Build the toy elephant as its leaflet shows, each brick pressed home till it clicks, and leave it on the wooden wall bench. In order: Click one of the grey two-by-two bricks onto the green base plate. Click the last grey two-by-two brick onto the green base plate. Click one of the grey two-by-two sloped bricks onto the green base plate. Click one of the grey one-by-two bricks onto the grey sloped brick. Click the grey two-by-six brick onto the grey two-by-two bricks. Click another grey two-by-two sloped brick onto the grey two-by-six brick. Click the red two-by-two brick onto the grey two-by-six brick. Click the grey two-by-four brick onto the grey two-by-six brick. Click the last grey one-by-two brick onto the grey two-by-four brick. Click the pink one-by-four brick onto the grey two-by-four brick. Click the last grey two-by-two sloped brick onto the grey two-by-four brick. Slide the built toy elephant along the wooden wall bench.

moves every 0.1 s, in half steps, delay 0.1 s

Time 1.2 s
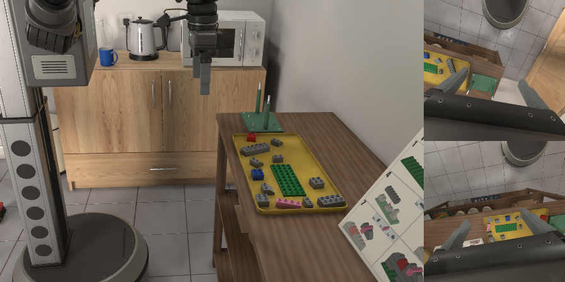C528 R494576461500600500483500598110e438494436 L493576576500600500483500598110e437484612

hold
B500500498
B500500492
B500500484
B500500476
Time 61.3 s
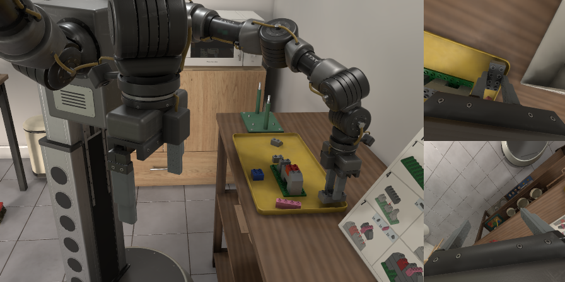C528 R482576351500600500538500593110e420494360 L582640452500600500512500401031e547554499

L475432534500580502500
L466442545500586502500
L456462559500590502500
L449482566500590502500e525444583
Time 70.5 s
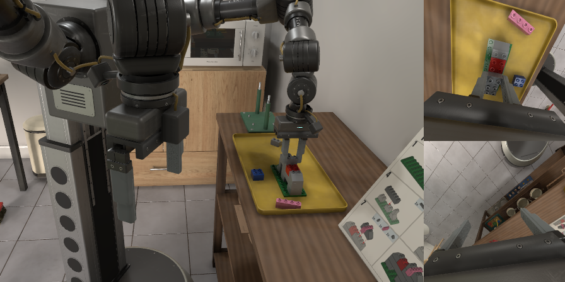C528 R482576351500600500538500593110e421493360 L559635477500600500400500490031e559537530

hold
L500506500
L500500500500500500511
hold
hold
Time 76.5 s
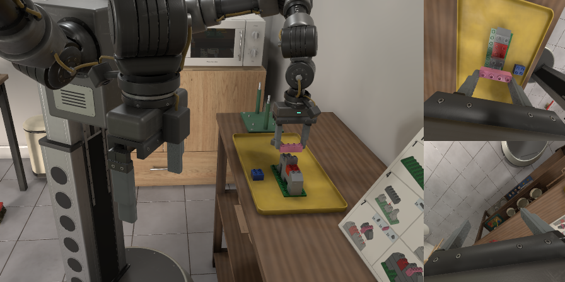C528 R482576351500600500538500592110e420494360 L558627483500600500400500490063e559531538

hold
hold
L500512500
L500524500
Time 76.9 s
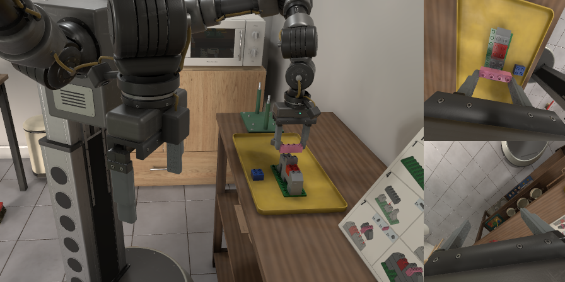C528 R482576351500600500538500593110e421493360 L558628483500600500400500490063e559532538

L500524498
L501518496
L500512498
L500508500
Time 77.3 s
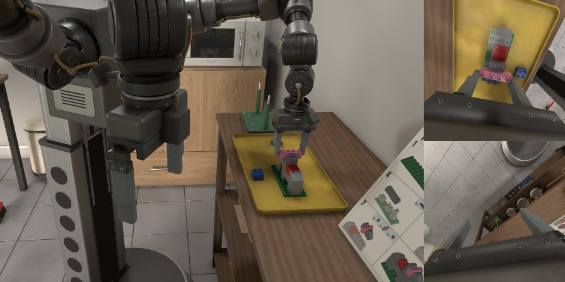C528 R482576351500600500538500593110e421494360 L558633483500600500400500490063e560535537

L500506500
L500506500
L500510500
L500512500
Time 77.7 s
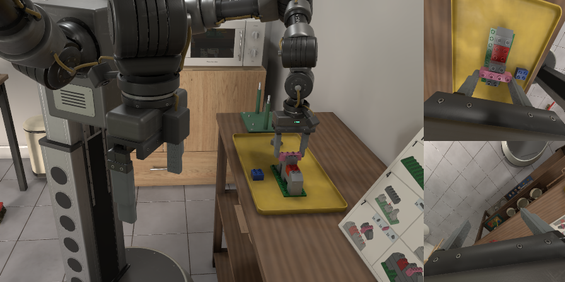C528 R482576351500600500538500593110e421493360 L558634483500600500400500490063e560536537

L500514500
L500514500
hold
hold
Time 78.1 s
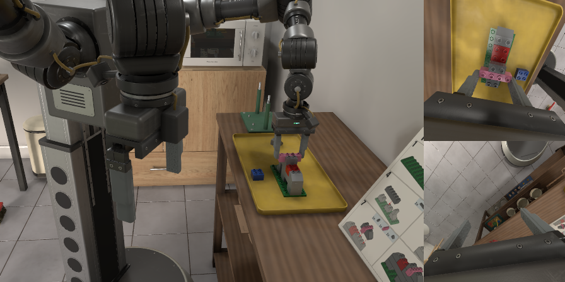C528 R481576351500600500538500593110e421493360 L558635483500600500400500490063e560537537

L500506500
L500500500500500500511
hold
hold
hold
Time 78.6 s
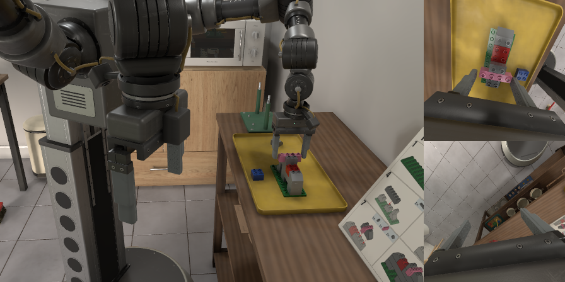C528 R482576351500600500538500592110e421494360 L558635483500600500400500490074e560537537

L498498502
hold
hold
hold
L499470508500506500500e495472509
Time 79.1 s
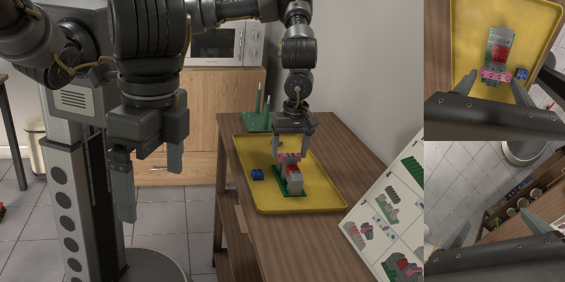C528 R482576351500600500538500592110e420493360 L558634483500600500400500490074e560537537

L499446522500516500468e494454527
L501460559500530500500e497460559
L498496595500540502500
L499520615500546502500
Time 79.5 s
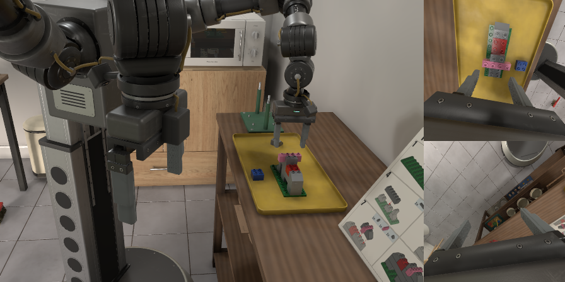C528 R481576350500600500538500593110e420494360 L558628491500600500400500506050e560530548

L501532617500548500500
L499538613500548500500
L496538610500548502500
L497536604502546502500e487536603
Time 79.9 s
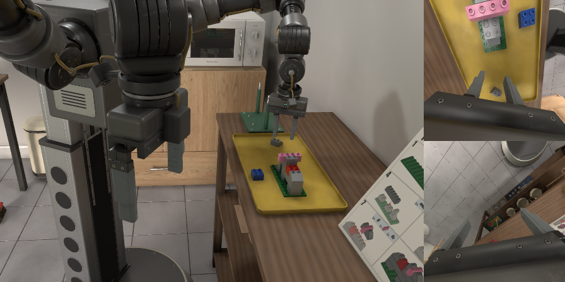C528 R482576351500600500538500593110e420494360 L559634515500600499408500540042e559534571

L498536595502542500500e484540593
L499538575500532500500e483544575
L501538550500520500500e488542552
L502524524502510500500e495530523
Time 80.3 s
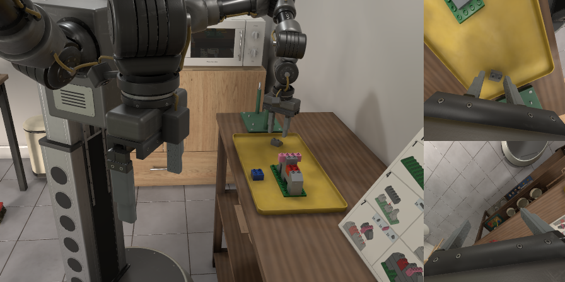C528 R482576351500600500538500593110e420494360 L558642533499600500422500563042e556543587

hold
hold
hold
L502504500
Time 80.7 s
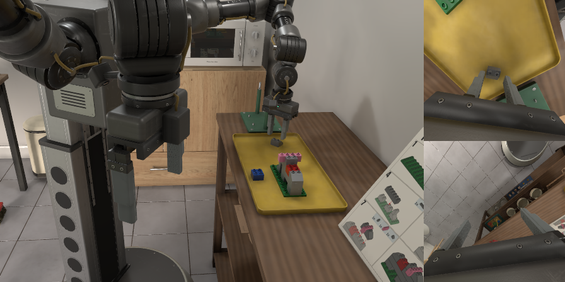C528 R482576350500600500538500593110e421494360 L559644535500600500424500565042e556545588

L506512501
L504524501
L502532500
L500526498
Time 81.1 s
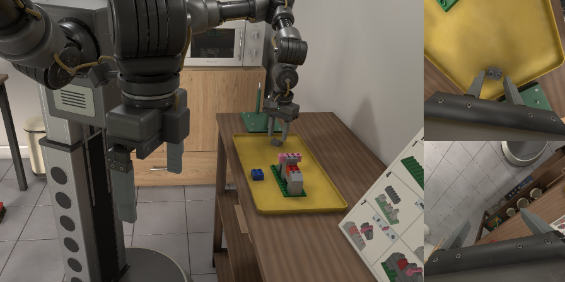C528 R482576351500600500538500593110e421494360 L559648535500600501424499565042e557548587

L500514500
L500504500
hold
L498500500498500500460
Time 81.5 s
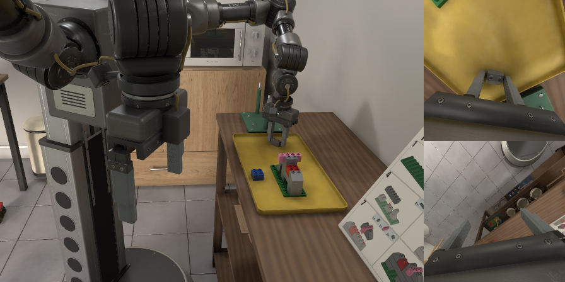C528 R482576351500600500538500593110e421494360 L560650535500600501424499565042e557549586

L500500500498500500460
L500500500500500500460
L500500500500500500469
hold
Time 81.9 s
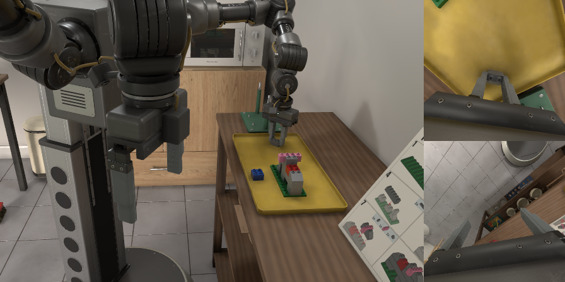C528 R482576351500600500538500593110e421494360 L560650535500600500424500565031e557549587

hold
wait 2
L500480472500486500500
L499458439500470500500
L499440413502458500500
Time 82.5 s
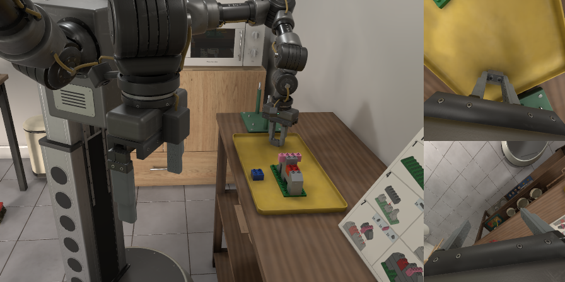C528 R482576351500600500538500593110e421494360 L559648531500600499420500560031e558547582

L497434399500450500500
L496430393500446500500e514452405
L498432393500446500500
L498438393500448500500
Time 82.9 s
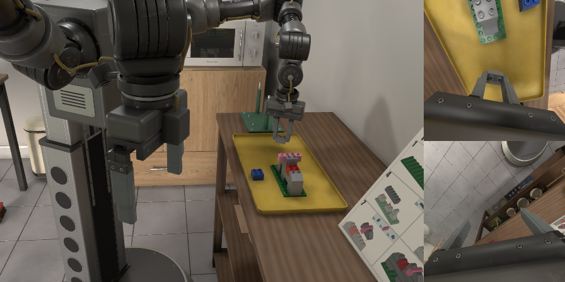C528 R482576351500600500538500592110e421494360 L559634510500600500404500527031e561538563

L498448393500450500500e497460399
L498476407500460500500e492464404
L499500427500470500500
L498512462500484500500
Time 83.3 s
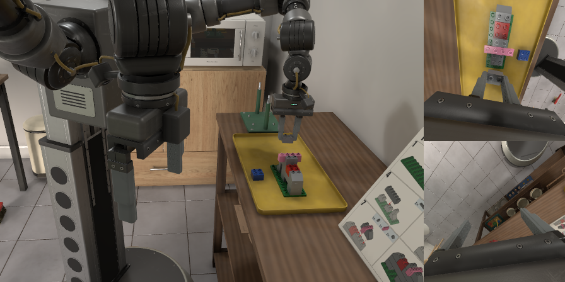C528 R482576350500600500538500593110e421494360 L558626490500600501400500495031e560532544

L500510488498494498500
L502506502
hold
hold
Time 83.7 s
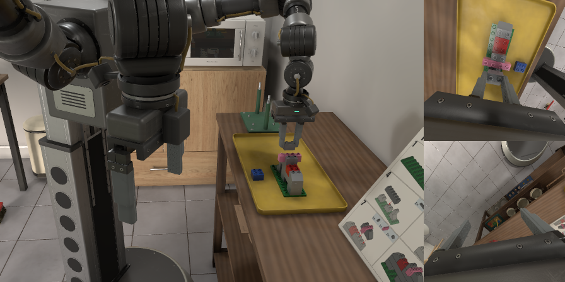C528 R482576351500600500538500593110e420494360 L558628487500600500401500490031e560533542

hold
L500512498
L500522500502500502500
L500524500
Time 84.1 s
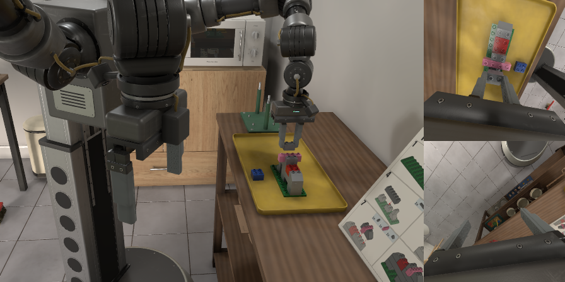C528 R482576351500600500538500592110e420494360 L558629486500600500400500490031e560535541

L502518498500500500500
L501512496
L500508498
L498506500
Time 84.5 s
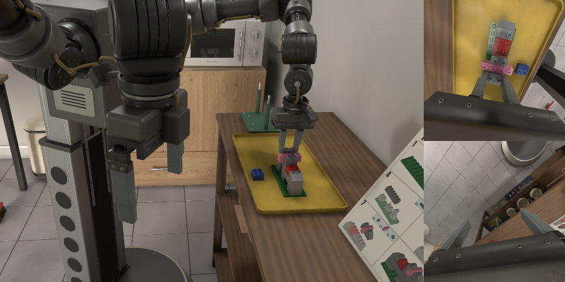C528 R482576351500600500538500592110e420494360 L558633486500600500401500490031e561537540

L498508502
L500510502
L500514500
L500520500
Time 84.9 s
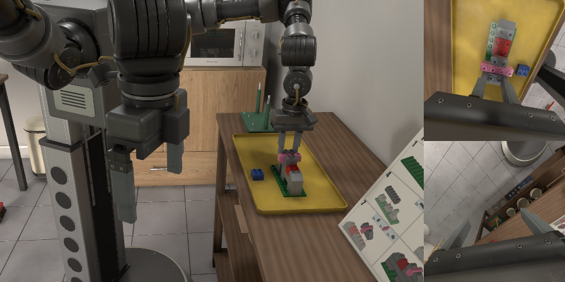C528 R482576351500600500538500593110e420494360 L558634486500600500401500490031e561538540

L500522500
L500522500
hold
hold
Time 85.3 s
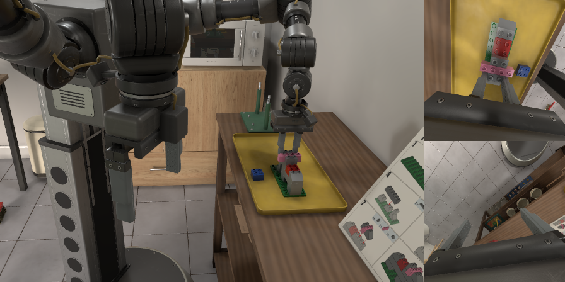C528 R481576351500600500538500593110e421494360 L558635486500600500401500490031e561538540

L500510500
L500502502502500500511
L500500500
hold
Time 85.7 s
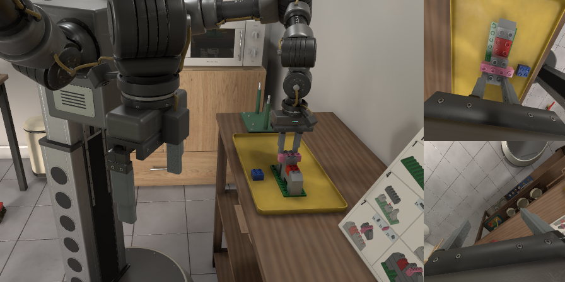C528 R482576351500600500538500592110e420494360 L558635486500600500401500490042e561538540

hold
hold
L500498502
hold
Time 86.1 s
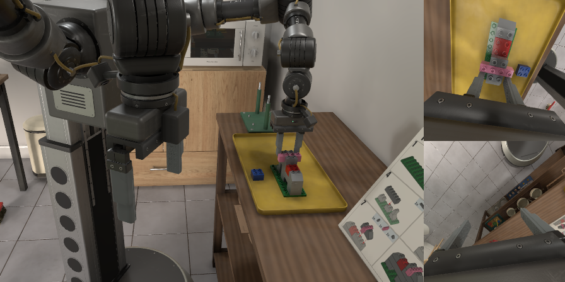C528 R482576351500600500538500592110e420494360 L558634486500600501401500490042e561538540

hold
hold
L499474496
L501452490
L503456465
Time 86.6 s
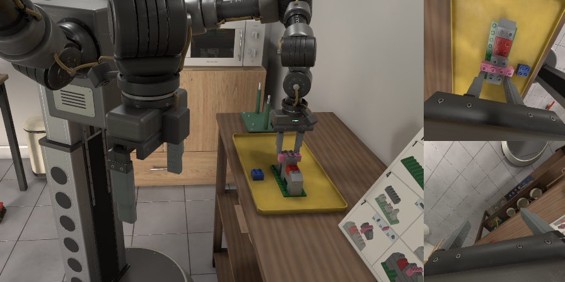C528 R482576351500600500538500593110e420494360 L558631485501600500401501490042e560535540

L505474441
L507498438
L507512450
L502512475
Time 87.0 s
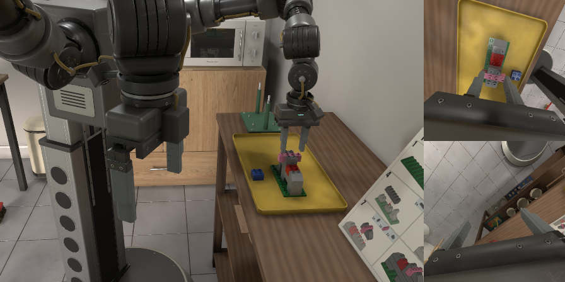C528 R482576350500600500538500592110e420494360 L559627474500600501401500490042e558534529

L501504494498500500500
hold
hold
L500534500
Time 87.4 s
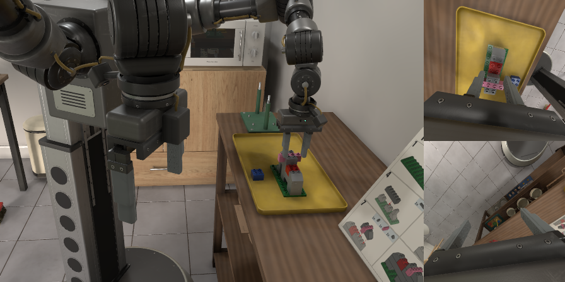C528 R482576351500600500538500593110e420494360 L559628473500600500401500490042e558535529

L500570500
L500584502e504550485
L500568502e502540490
L498538500
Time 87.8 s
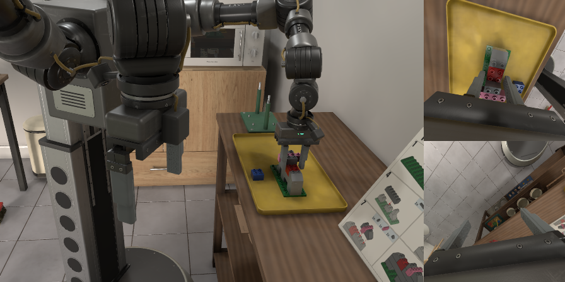C528 R482576351500600500538500592110e420494360 L560641473500600501401500490042e559544526

L498514500
hold
L500500502500500500460
L500500500500500500460
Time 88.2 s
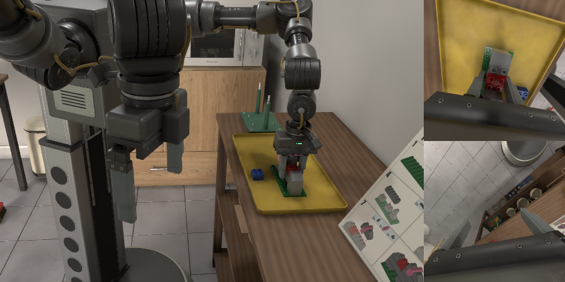C528 R482576351500600500538500593110e420494360 L559645473500600500400500490042e559546526

L500500500500500500461
hold
hold
hold
L509464505
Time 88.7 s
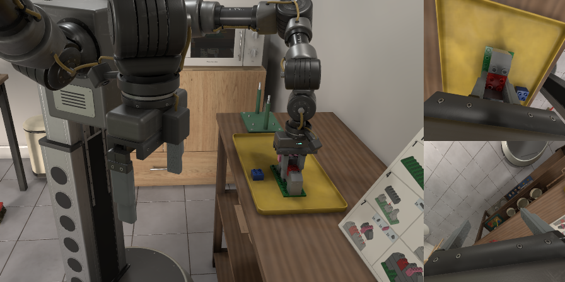C528 R482576351500600500538500593110e420494360 L559645473500600500400500490032e559546526

L524436511
L560448525
L597484542
L621504551500498500500
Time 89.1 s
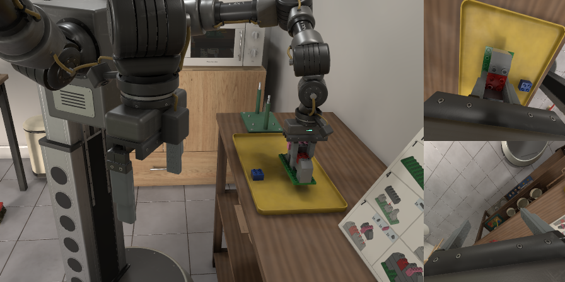C528 R481576351500600500538500592110e420494360 L571636478500600500400500490032e559540531

L625510550
L619512549
L608514545
L582526532
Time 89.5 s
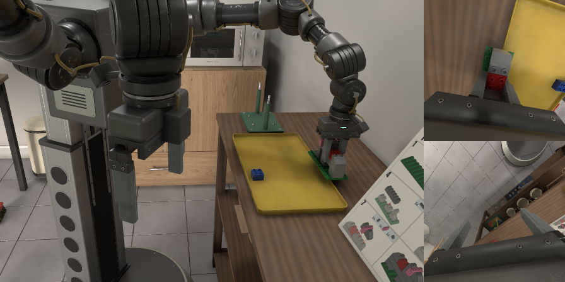C528 R482576351500600500538500593110e420494360 L596638487499600500401499489032e560544532

L549538519
L522534509e501536490
L507524503
L500512500
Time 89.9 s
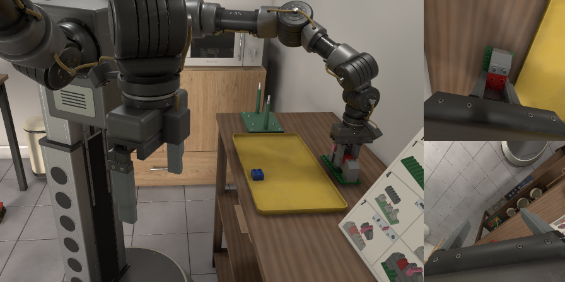C528 R482576351500600500538500593110e421493360 L603645490500600500401500489032e560551529

L498506498
L498504498
hold
L500504500
hold
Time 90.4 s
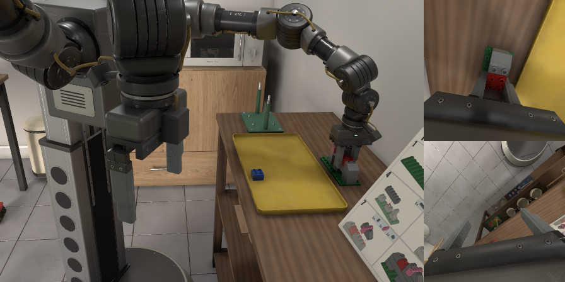C528 R482576351500600500538500593110e421494360 L603646490500600500401500489032e560552528

hold
L500502500
L500500500500500500510
hold
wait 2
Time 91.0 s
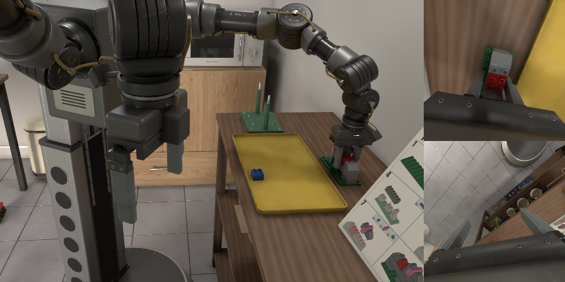C528 R482576351500600500538500592110e421494360 L603646490500600500401500489042e560552528

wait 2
L500466500
L498430500
L494406501
L480406503500498500540
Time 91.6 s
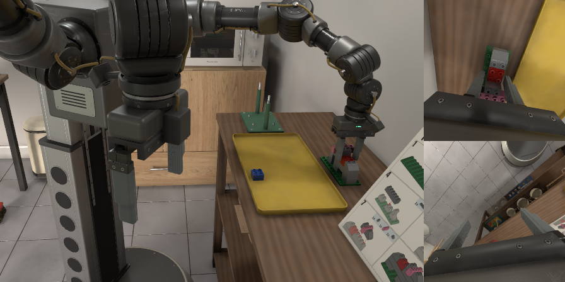C528 R482576351500600500538500593110e421494360 L603634490500600500401500489042e560543531

L456416504500500502540
L432430506500500502540
L418438508500500500540
L416440508500500500540e490442552
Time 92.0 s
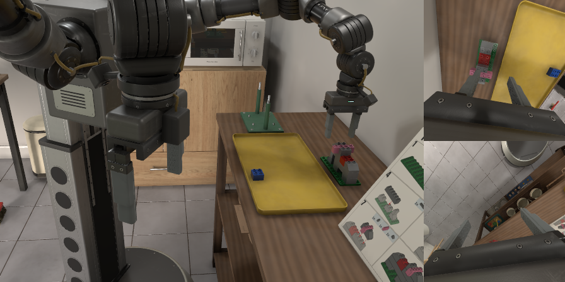C528 R482576351500600500538500592110e421494360 L590618491501600500401501489074e559530542

L414442509500500502536e484438541
L418448506
L430464506
L446484504e492476515
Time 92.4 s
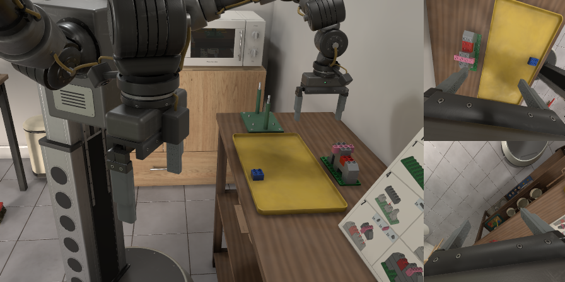C528 R481576351500600500538500592110e421494360 L574607493501600500401501489110e557520549

L470498502e495484505
L490500501
hold
L500500500
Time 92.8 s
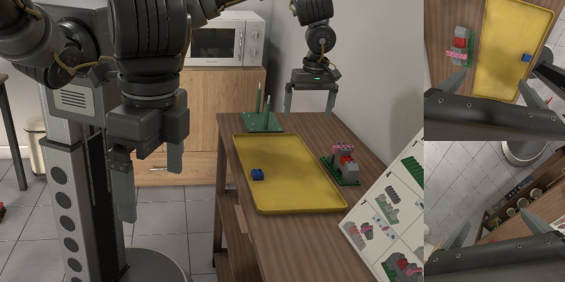C528 R482576351500600500538500593110e421493360 L570607493500600500401500489110e556518550

hold
hold
hold
hold
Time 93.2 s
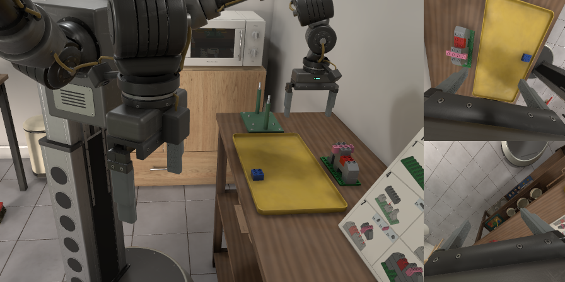C528 R482576351500600500538500593110e421493360 L570607493500600500401500489110e556518550

hold
hold
hold
hold
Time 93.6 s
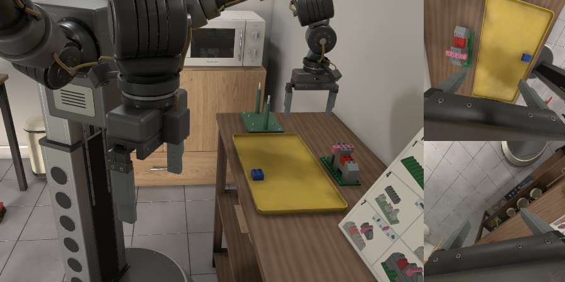C528 R482576351500600500538500593110e421493360 L570607493500600500401500489110e556518550

done
